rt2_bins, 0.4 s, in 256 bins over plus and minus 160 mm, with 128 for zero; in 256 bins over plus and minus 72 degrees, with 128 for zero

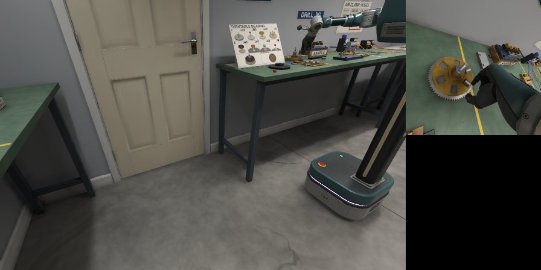R 643 -116 915, 2 1 -100, 78 -63 0, 14, tips 16 26 124, 15 68 125, 7 44 67, -10 41 59, -22 40 52. Base. Camera -437 1315 1100, 78 -38 -50, -45 -89 -2

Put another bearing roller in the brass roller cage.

0 84 155 130 119 134 154 213 128 128 128 128 128 128 128 127 129 128 128 129 127 127 130 128 128 128
